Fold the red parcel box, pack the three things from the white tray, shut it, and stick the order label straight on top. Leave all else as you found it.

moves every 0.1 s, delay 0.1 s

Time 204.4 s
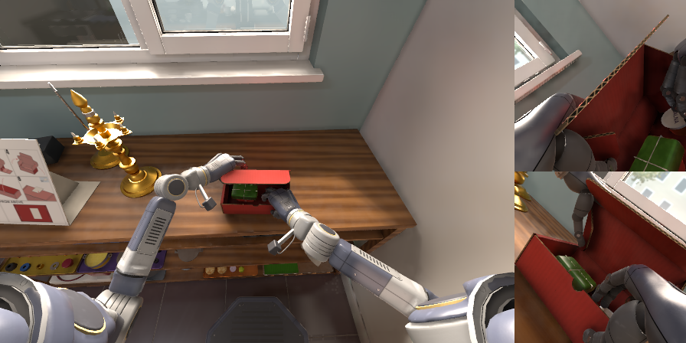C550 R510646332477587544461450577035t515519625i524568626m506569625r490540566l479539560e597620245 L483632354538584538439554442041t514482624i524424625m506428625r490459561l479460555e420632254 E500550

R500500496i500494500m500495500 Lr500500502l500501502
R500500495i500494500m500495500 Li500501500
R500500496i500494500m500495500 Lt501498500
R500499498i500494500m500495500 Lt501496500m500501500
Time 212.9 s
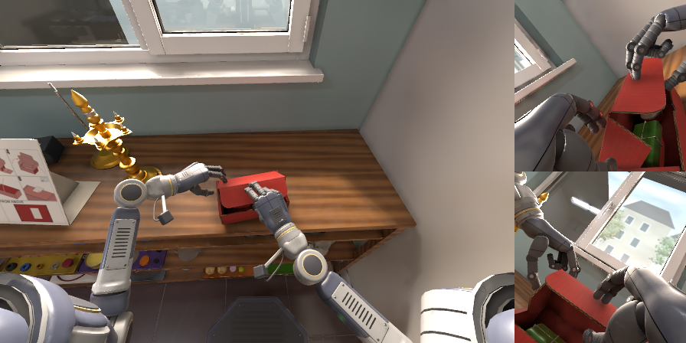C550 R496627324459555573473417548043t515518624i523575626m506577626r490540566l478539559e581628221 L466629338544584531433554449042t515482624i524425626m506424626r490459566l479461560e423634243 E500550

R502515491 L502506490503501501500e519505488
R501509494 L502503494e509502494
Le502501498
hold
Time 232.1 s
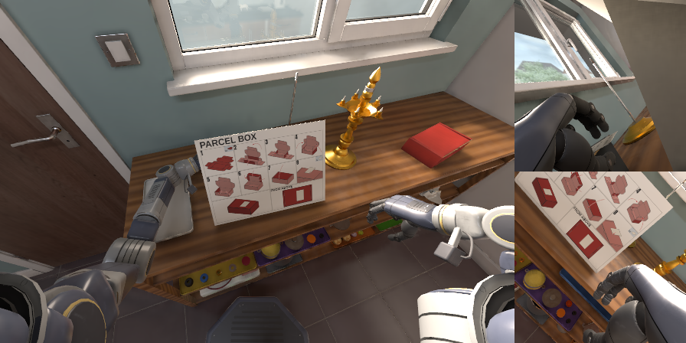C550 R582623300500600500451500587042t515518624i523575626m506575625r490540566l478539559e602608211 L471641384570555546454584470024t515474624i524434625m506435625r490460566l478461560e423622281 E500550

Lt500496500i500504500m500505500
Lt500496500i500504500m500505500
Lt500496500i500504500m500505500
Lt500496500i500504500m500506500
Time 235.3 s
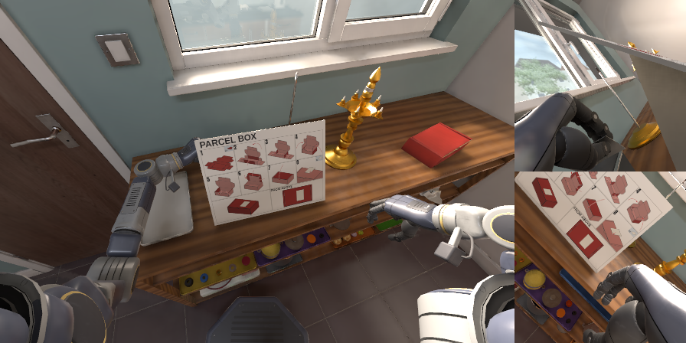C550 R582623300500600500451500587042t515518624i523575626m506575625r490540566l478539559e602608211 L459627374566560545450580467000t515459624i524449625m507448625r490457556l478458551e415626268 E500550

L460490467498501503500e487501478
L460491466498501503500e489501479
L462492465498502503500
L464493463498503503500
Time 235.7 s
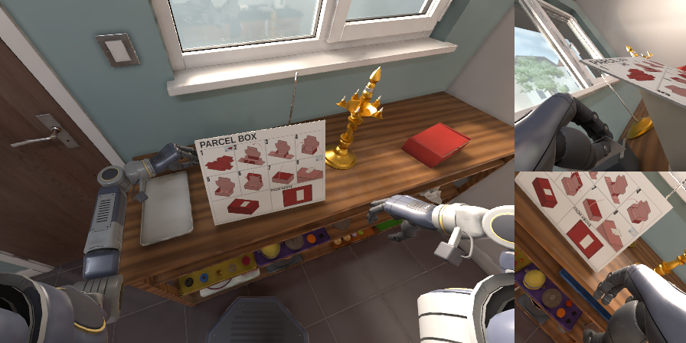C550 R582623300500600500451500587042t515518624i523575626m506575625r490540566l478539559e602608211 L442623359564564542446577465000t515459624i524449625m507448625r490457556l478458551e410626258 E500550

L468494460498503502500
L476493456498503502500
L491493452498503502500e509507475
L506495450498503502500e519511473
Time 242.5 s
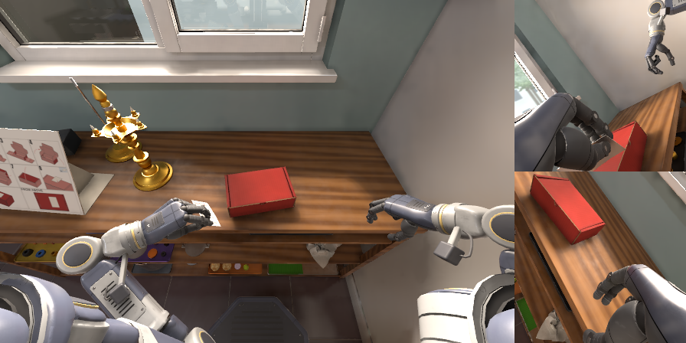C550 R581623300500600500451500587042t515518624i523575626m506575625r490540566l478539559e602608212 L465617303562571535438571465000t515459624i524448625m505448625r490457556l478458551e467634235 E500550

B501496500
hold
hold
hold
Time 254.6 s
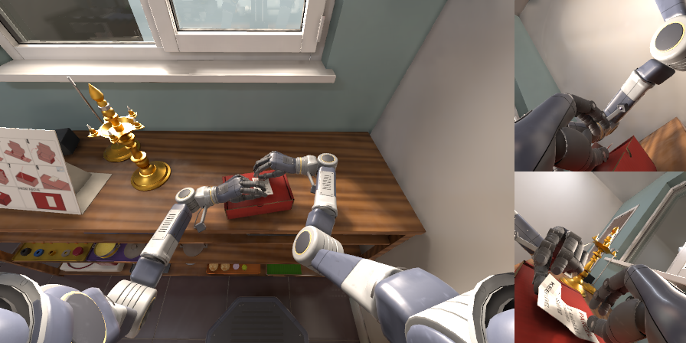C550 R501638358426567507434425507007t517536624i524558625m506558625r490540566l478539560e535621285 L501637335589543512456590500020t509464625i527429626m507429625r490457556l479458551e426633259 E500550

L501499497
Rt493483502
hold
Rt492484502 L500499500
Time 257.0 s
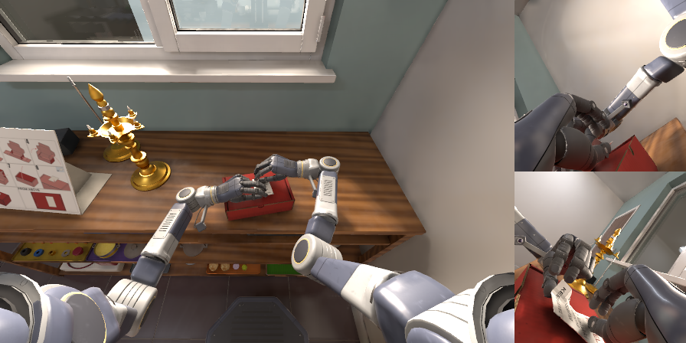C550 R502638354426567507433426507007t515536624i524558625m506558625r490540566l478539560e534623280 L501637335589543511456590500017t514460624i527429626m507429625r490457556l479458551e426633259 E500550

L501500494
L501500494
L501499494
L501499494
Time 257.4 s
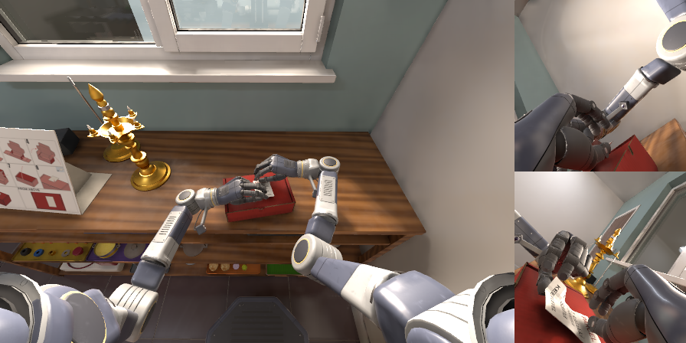C550 R502638354426567507433426507007t515536624i524558625m506558625r490540566l478539560e534623280 L501637333589543511456590500017t514460624i527429626m507429625r490457556l479458551e427633257 E500550

L502500494
L502500494
Rt499499500 L501500494
L501500494
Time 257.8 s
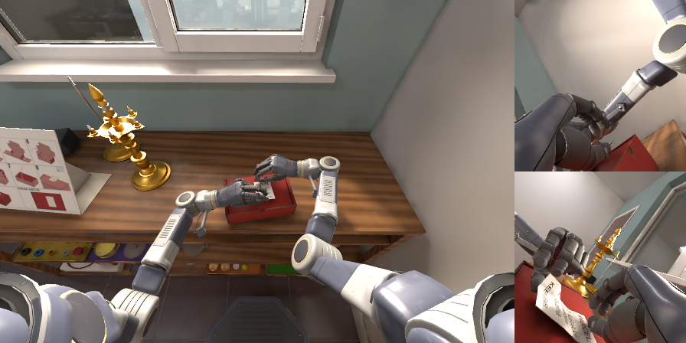C550 R502638354426567507433426507006t515536624i524558625m506558625r490540566l478539560e534623280 L502637331589543511456590500017t514460624i527429626m507429625r490457556l479458551e428634255 E500550

L501499494
L501499494
hold
L501500498
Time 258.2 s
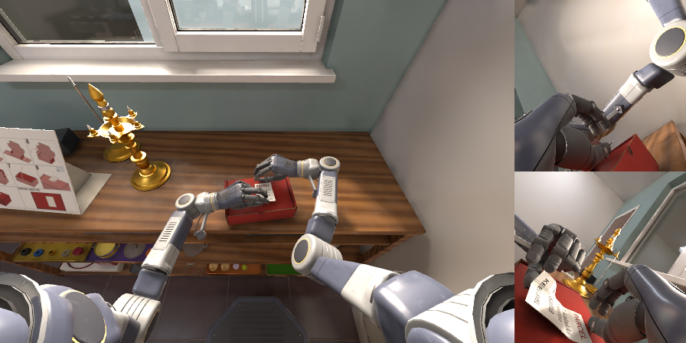C550 R502638354426567507433426507007t515536624i524558625m506558625r490540566l478539560e534623280 L502637329589543511456590500017t514460624i527429626m507429625r490457556l479458551e430635252 E500550

hold
hold
R501495497500501492500
R503490495499502485500
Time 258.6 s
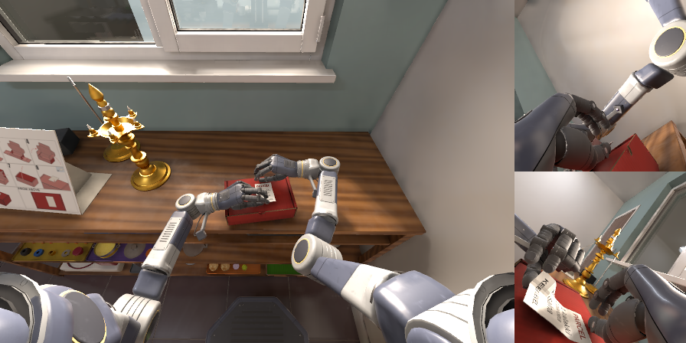C550 R502638354427568507432427507007t515536624i524558625m506558625r490540566l478539560e534623280 L502637329589543511456590500017t514460624i527429626m507429625r490457556l479458551e430635252 E500550

R503487494498502483500e494499498
R503488494498502482500
R503488494498502482500
R503489495498502483500
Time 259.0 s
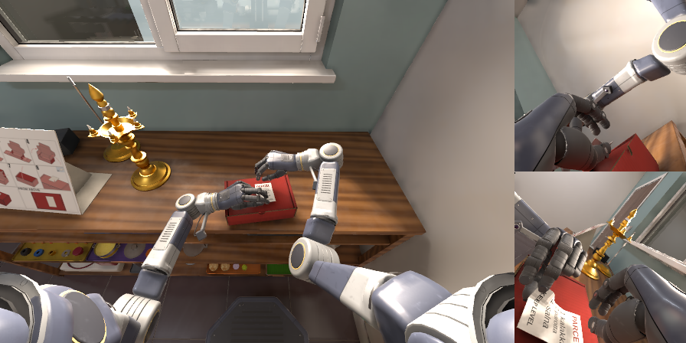C550 R504633351452587507414451512007t515535624i524558625m506558625r490540566l478539560e532624279 L502638329589543511457590500017t514460624i527429626m507429625r490457556l479458551e430635252 E500550

R502493497499501490500
hold
hold
Rt501500500i500501500
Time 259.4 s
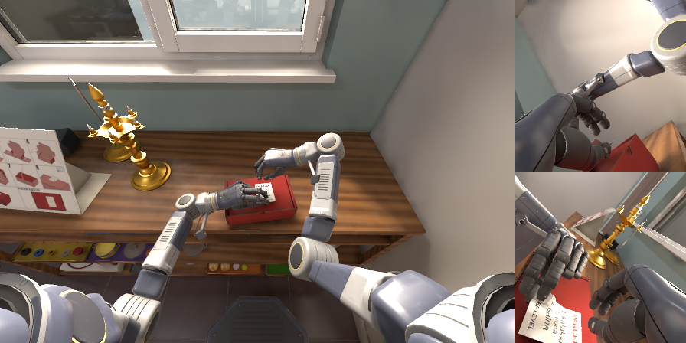C550 R505632351460591507410459514007t515535624i524558625m506558625r490540566l478539560e531623280 L502638329589543511456590500017t514460624i527429626m507429625r490457556l479458551e430635252 E500550

Rt514506499i501513502m501506502r500500501
Rt538521491i503543499m501531507r500500517l500499506
Rt546537476i504568484m500561500r496527548l497508530
Rt533548463i502560477m498578479r493579545l487543543
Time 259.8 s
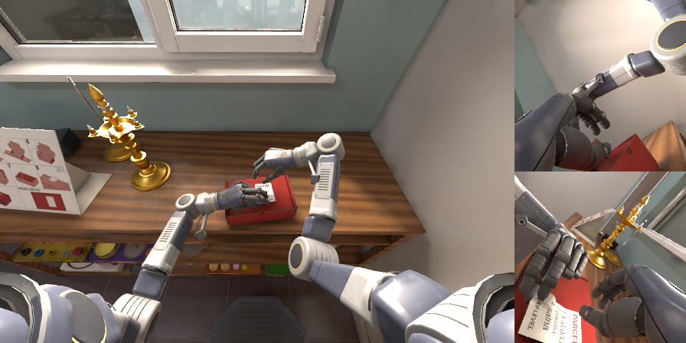C550 R505632351460591506410459513027t553555616i528603624m507592632r489542591l480539572e531623280 L502638329589543511456590500017t514460624i527429626m507429625r490457556l479458551e430635252 E500550

Rt503549458i499539474m497555476r493597512l480575522
Rt491531473i498518484r497572482l483568496
Rt492512490i499505496m499510491r500521488l495530489
Rt498499502i496489511m500498502r500502498l500509493
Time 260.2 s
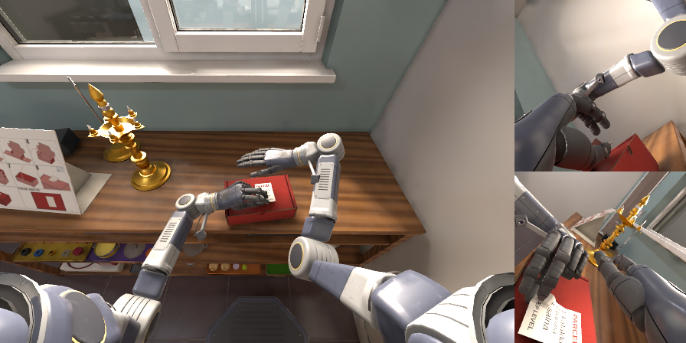C550 R505632351460591506410459513029t559601576i527642599m504648607r483639603l459614593e531623280 L502638329589543511456590500017t514460624i527429626m507429625r490457556l479458551e430635252 E500550

Rt497486510i491459527m499461518r501475514l501496503
Rt489473512i491430526m500413506r504433510l507461511
Rt478461506i496425511m502409467r506410475l515429492
Rt469457496i499453500m503444450r505436450l515436465
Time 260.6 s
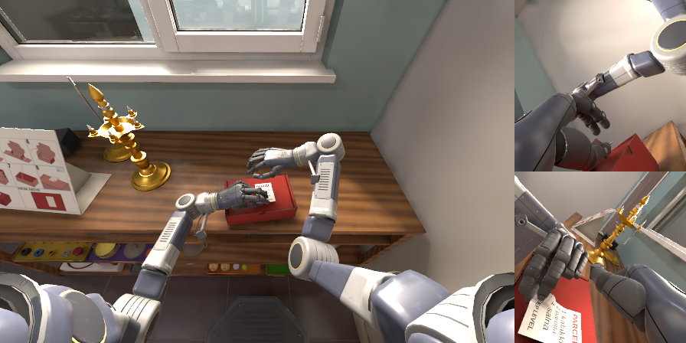C550 R505632351460591507410459513000t550582588i517585629m504578621r486584619l462586604e531623280 L502638329589543511456590500017t514460624i527429626m507429625r490457556l479458551e430635252 E500550

Rt476470493m502483465r503475458l518472459
Rt486485494i500496499l506496478
Rt493497496m500499496r500500494l501500493
R501501498t498499498i500498499r500501496l500500497
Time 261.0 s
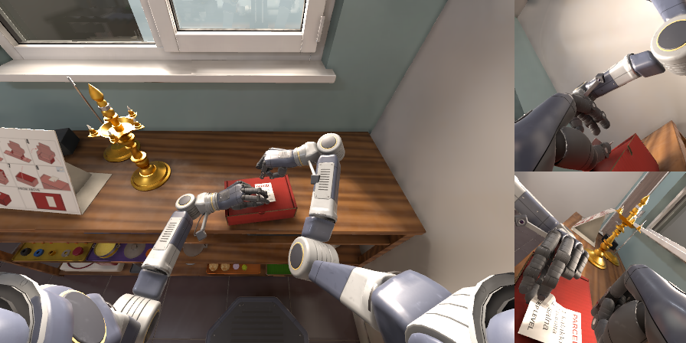C550 R505632351460591507410459513000t522545582i517549625m506544575r490540569l478539562e531623280 L502638329589543511456590500017t514460624i527429626m507429625r490457556l479458551e430635252 E500550

R501510495t499499499
R502518492t499499499r500500499
R502518493
R501513496500500500500
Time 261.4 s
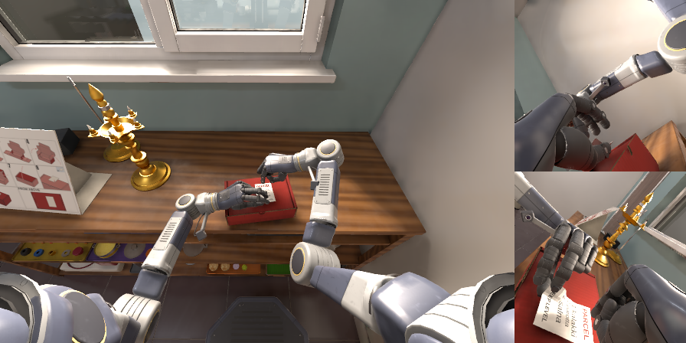C550 R505638349460591507410459513000t521544581i517548624m506543574r490540566l478539560e532626276 L502638329589543511456590500017t514460624i527429626m507429625r490457556l479458551e430635252 E500550

R500510498
R500508499
R501505499
Ri499503501
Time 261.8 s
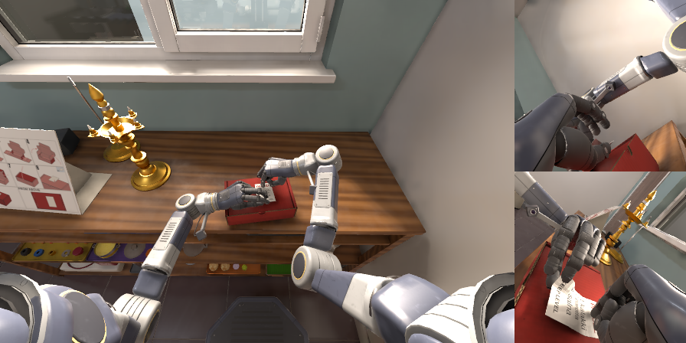C550 R505640349459591507410459513000t521544581i517548624m506543574r490540566l478539560e533626275 L502638329589543511456590500017t514460624i527429626m507429625r490457556l479458551e430635253 E500550

Ri499503501
hold
Ri500502501
R499505499
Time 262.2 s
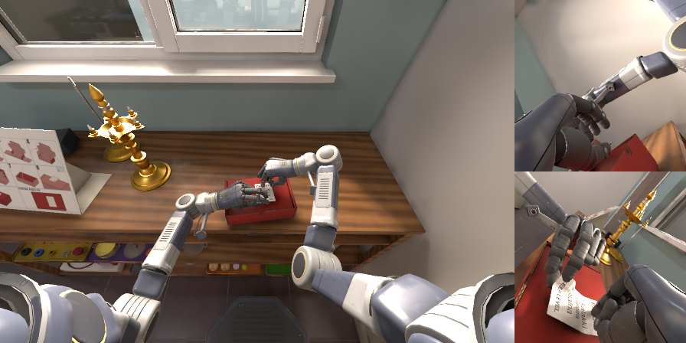C550 R506641349459591507410459513000t521544581i517549625m506543574r490540566l478539560e533626276 L502638329589543511456590500017t514460624i527429626m507429625r490457556l479458551e430635253 E500550

R499507499i500499500
R499507499i500497499 L500499498
L500499496
L501500495
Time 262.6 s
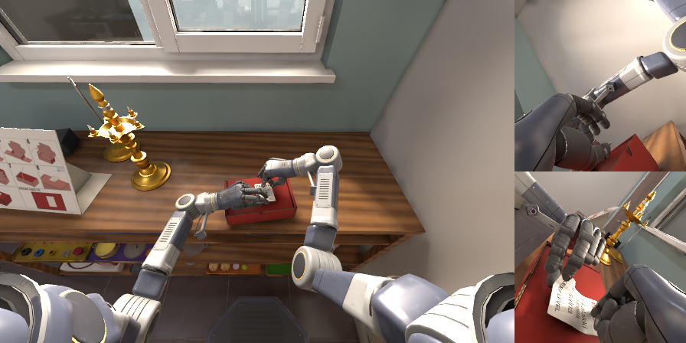C550 R505641349459591507410458513000t521544581i517548625m506543574r490540566l478539560e533626276 L502637329589543512456590500018t513461624i527429626m507429625r490457556l479458551e430635252 E500550

L501500495
L501500494
L501500495i498499500m499499500
L501500496i496498500m498498500
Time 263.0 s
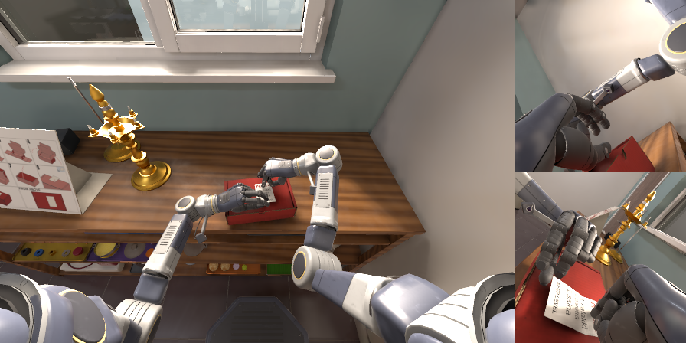C550 R505641349459591507410458513000t521544581i517548625m506543574r490540566l478539560e533626276 L503638327589543511456590500016t515460624i527429626m507429625r490457556l479458551e431635251 E500550

L500500496i496498500m498498500
L500500496i497499500m498499500
L501499496
L501499495i499500500m499499500
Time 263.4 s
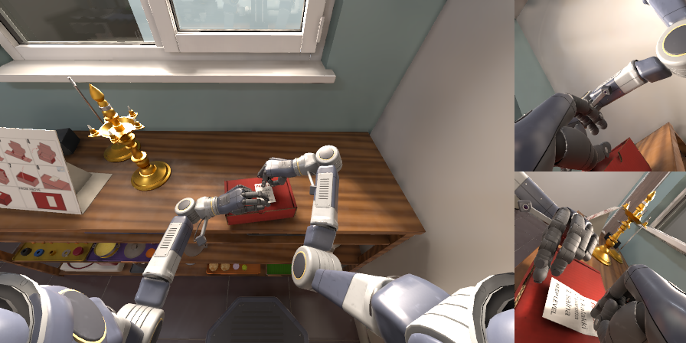C550 R505641349459591507410458513000t521544581i517548625m506543574r490540566l478539560e533626276 L503638325589543511456590500018t515460624i522427626m505427625r490457556l479458551e433636248 E500550

L501500496
L500500498
hold
hold
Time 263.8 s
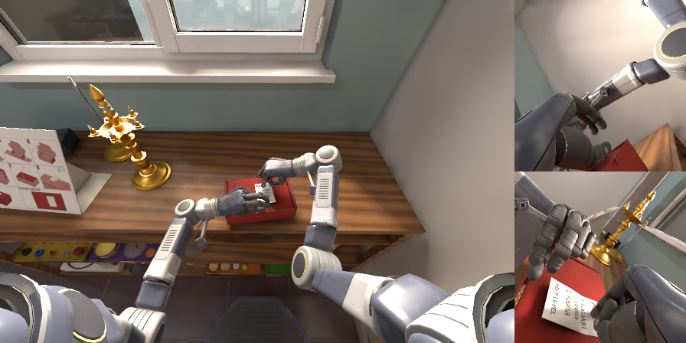C550 R505641349459591507410458513000t521544581i517548625m506543574r490540566l478539560e533626276 L503638324589543511456590500018t515460624i522427626m504426625r490457556l479458551e434636247 E500550

hold
hold
hold
hold
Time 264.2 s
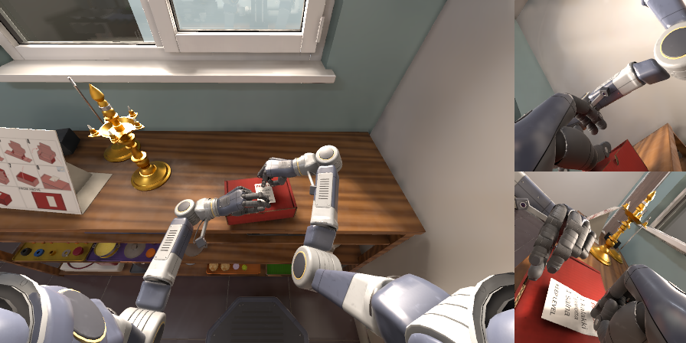C550 R505641349459591507410458513000t521544581i517548625m506543574r490540566l478539560e533626276 L503638324589543511456590500018t515460624i522427626m504426625r490457556l479458551e434636247 E500550

hold
R500498499 L489484490499497502500t500520500i502500499m502501500r500503510l501503508
R500490497 L477469480498494504500t500528500i502492499m502493500
R503489484 L467469476497490506500t500532500i502483500m502484500
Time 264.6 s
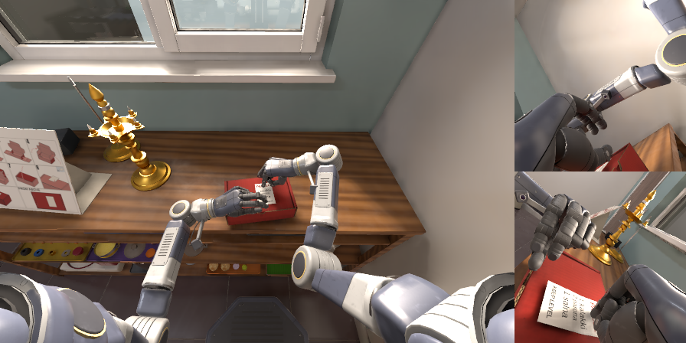C550 R505639348460591506410459514000t521544581i517547624m506543574r490540566l478539560e533626275 L498631319588546515454589497036t515476625i523425625m506425625r490460564l479461557e443637239 E500550

R506495473i500501500 L461477474496487509500t500521500m501485500l500500502
R504505481 L457483474495485510500m500491500
R501511494 L456485475494485510500
R500509500 L456485476494486510500e524494503
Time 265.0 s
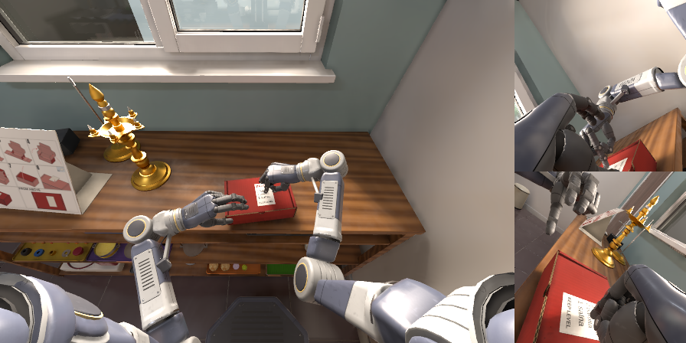C550 R507640342460591507410459514000t521544580i518546624m506543574r490540566l478539560e534629270 L481624311577557529446582482071t515496625i524410626m506410625r490460566l479461559e460635233 E500550

R500502500i500502501 L460486478494487509500
R500495499 L476491486496492506500
R500490497i499502501e495498504 L492497494
R502490485
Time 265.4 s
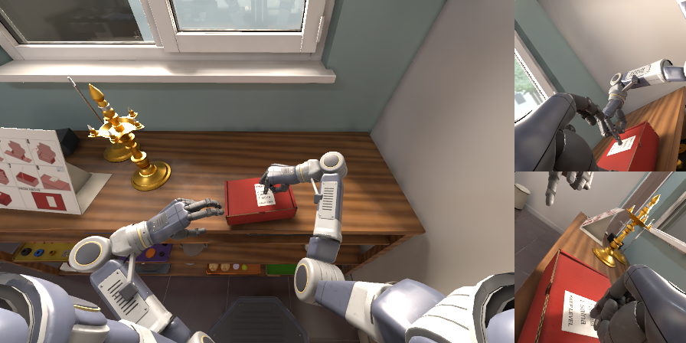C550 R507639341460591506410459514000t521544580i517547624m506543574r490540566l478539560e533629270 L467619304565567536441574467072t515497625i524410626m506409625r490460566l479461559e468633234 E500550

R504496474
R503506480
R501511493
R500508499
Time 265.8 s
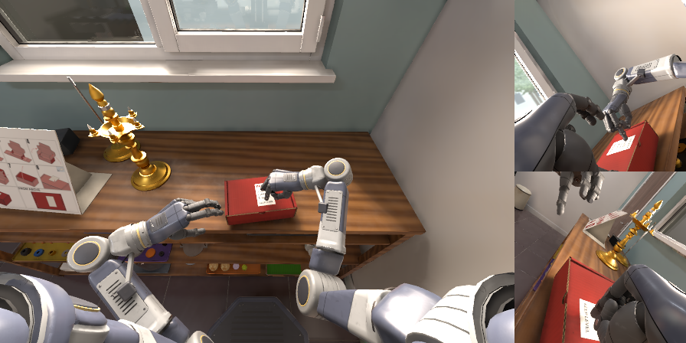C550 R508639334460591507410459514000t521544580i517548624m506543574r490540566l478539560e535632264 L467619304565567536441574468072t515497625i524410626m506409625r490460566l479461559e467633234 E500550

R500502500
R500494500
R499489499
R491491497
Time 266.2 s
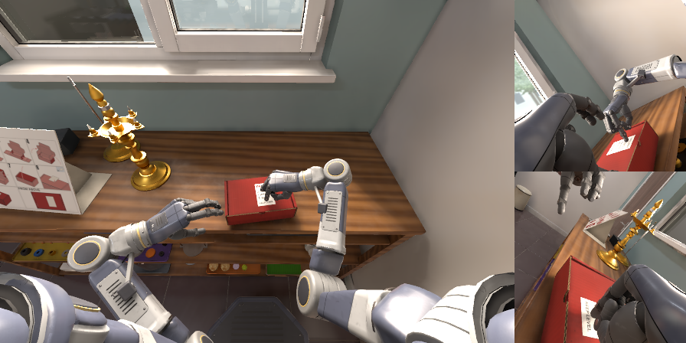C550 R508639334460591506410459514000t521544580i517548624m506543574r490540566l478539560e535632263 L467619304565567535441574468072t515497625i524410626m506409625r490460566l479461559e467633234 E500550

R483497497
R487506498
R496511498
R500508499
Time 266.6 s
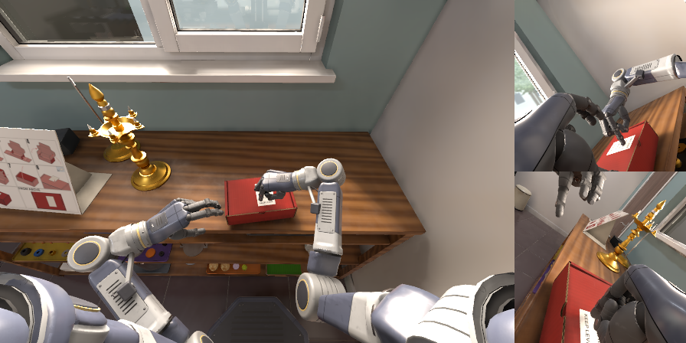C550 R503640333460591506410459514000t521544580i517548624m506543574r490540566l478539560e534632262 L467619304565567535441574468072t515497625i524410626m506409625r490460566l479461559e468633234 E500550

R501502499
R501494499
R500489502i500499500
R498492514i500500501
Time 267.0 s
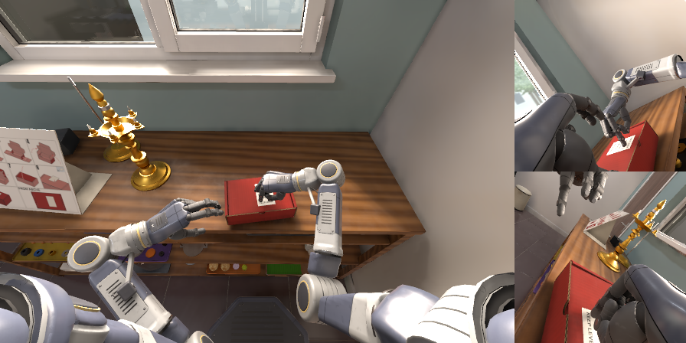C550 R503638334460591506410459514000t521544580i517548625m506543574r490540566l478539560e534632263 L467619304565567535441574468072t515497625i524410626m506409625r490460566l479461559e467633234 E500550

R496498524
R497505517500499500500
R500510505
R501507499
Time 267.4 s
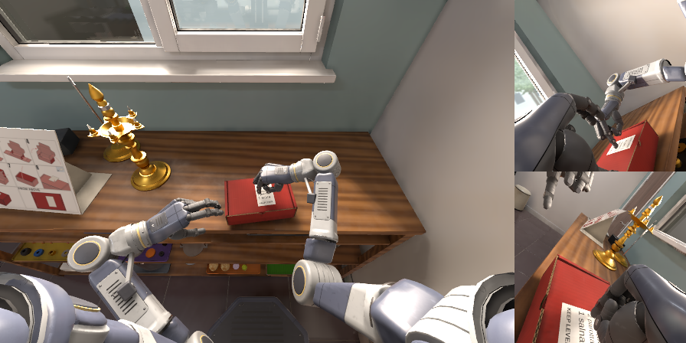C550 R502640341460591505410459513000t521544580i517548624m506543574r490540566l478539560e533629268 L467619304565567535441574468072t515497625i524410626m506409625r490460566l479461559e467633233 E500550

R500500498i499503501
R500495499i499503501
R499490502i500498500
R498492514i500498500
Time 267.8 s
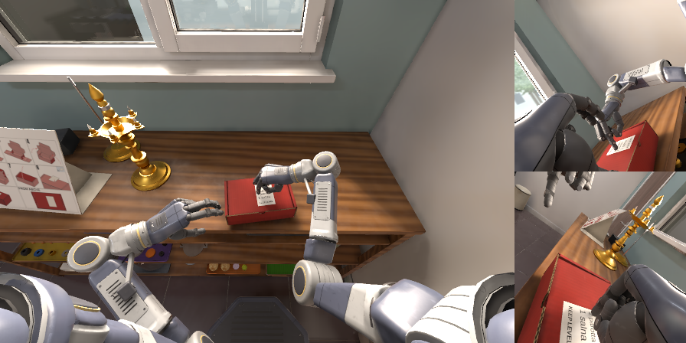C550 R502639341460591506410459513000t521544580i517551625m506543574r490540566l478539560e533629269 L467619304565567536441574468072t515497625i524410626m506409625r490460566l479461559e467633234 E500550

R497498524i500497499e493487521
R498505517
R499509505
R500507499
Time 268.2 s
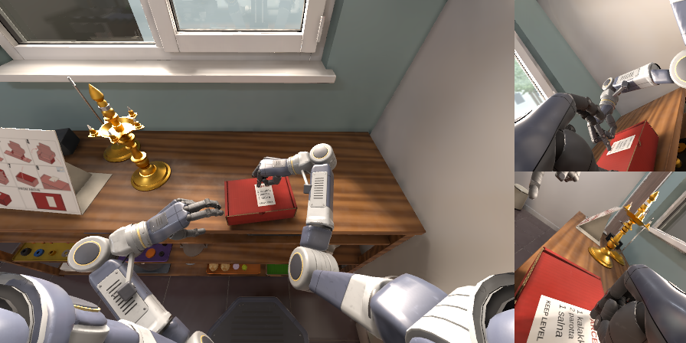C550 R501641348460591506410459513000t521544580i518546624m506543574r490540566l478539560e531626275 L467619304565567535441574468072t515497625i524410626m506409625r490460566l479461559e468633233 E500550

R501501498
R500496498
R503490499i500502501
R519492502
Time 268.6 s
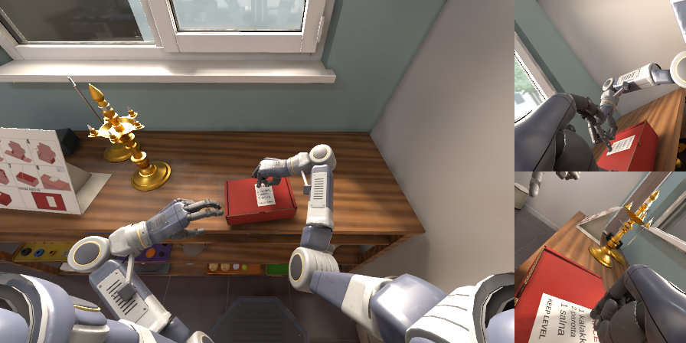C550 R501639348460591506410459513000t521544580i517546624m506543574r490540566l478539560e531626275 L467619304565567535441574468072t515497625i524410626m506409625r490460566l479461559e468633233 E500550

R534498504
R525505502
R509509500
R501507499
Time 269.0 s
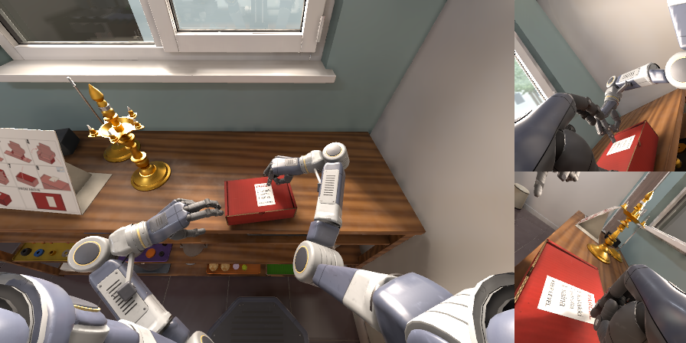C550 R511641349459591506410459513000t521544580i517548625m506543574r490540566l478539560e534625278 L467619304565567535441574468072t515497625i524410626m506409625r490460566l479461559e467633233 E500550

R499501498
R499496499
R499491497
R502491485
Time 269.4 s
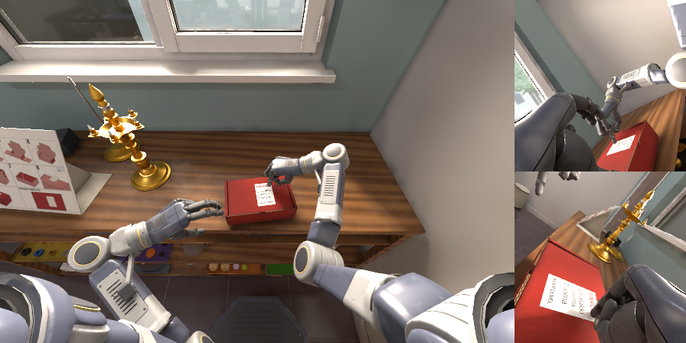C550 R511639349460591506410459513000t521544580i517548625m506543574r490540566l478539560e534625278 L467619304565567535441574468072t515497625i524410626m506409625r490460566l479461559e468633233 E500550

R504498473
R503505480
R501510493
R500508499
